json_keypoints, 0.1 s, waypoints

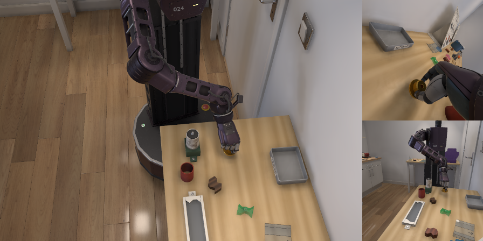R 536 11 55, 0 0 -100, 100 4 0, 12, tips 12 23 104, 12 58 105, 5 38 53, -8 35 47, -18 35 43. Base. Camera 1114 -356 1146, -55 18 -81, 33 94 -1
{"arm": {"points": [536.9, 11.2, 174.7, 520.6, 10.6, 54.7, 552.3, 11.9, 54.6], "thumb": [11.6, 23.3, 104.0], "index": [12.2, 57.7, 104.8], "middle": [5.2, 37.6, 53.0], "ring": [-8.0, 35.2, 47.3], "little": [-18.2, 34.7, 42.9]}, "base": [0.0, 0.0, 0.000]}

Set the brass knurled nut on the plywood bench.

{"arm": {"points": [542.5, 21.6, 140.0, 532.6, 21.4, 20.0, 552.6, 21.5, 20.0], "thumb": [14.3, 44.5, 96.6], "index": [15.7, 38.0, 98.1], "middle": [5.2, 37.1, 53.7], "ring": [-8.2, 33.6, 48.7], "little": [-17.7, 33.9, 43.6]}}
